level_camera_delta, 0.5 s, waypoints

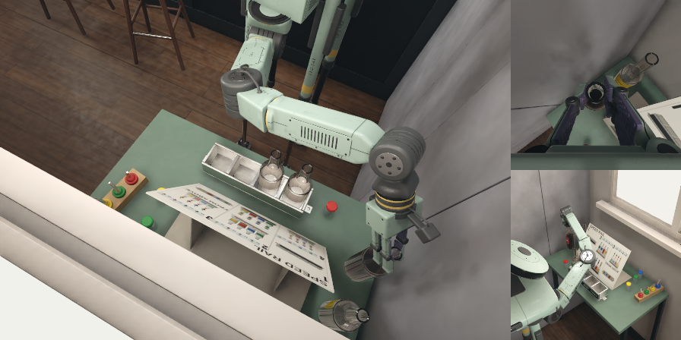R 310 602 105, 25 82 -51, -90 0 -44, 27. Base. Camera 847, 5 90 44, 100 -5 0

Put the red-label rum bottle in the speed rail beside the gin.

R380381594499463499474 B500500500
